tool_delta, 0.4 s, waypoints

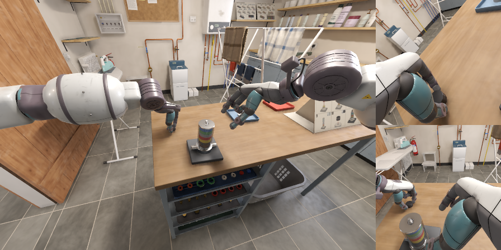R 150 251 384, -57 82 -5, -9 0 100, 49, tips 22 10 153, 22 105 155, 8 54 93. L -79 404 517, -1 100 0, -27 0 -96, 16, tips 22 -33 153, 23 -82 155, 9 -56 79. Base. Camera 1288, 0 61 80, 100 0 0

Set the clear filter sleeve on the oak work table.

R500500500500500500499t500500499i500500500m500500500 L500500506500500500485t501487497i503514496m500500500 B500500500
